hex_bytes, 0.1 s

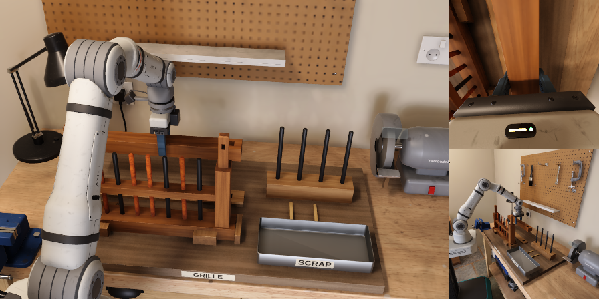R -158 838 1188, 0 100 -1, 10 1 100, 50. Camera 1001, 1 58 81, 100 -1 0

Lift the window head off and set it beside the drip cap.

80286F917800800800A30
